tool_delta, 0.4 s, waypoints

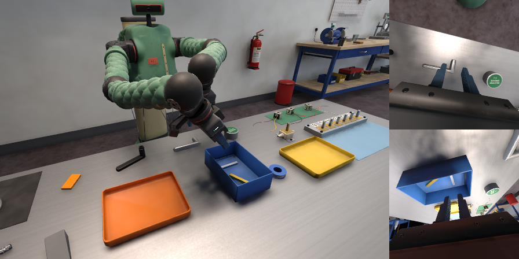R 79 314 481, 51 83 24, -42 0 91, 18. L -1 326 645, -11 97 23, 90 0 43, 36. Camera 421, 0 49 87, 100 1 0

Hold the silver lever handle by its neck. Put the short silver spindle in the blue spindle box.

R492500475500500500500 L505501479500500500500
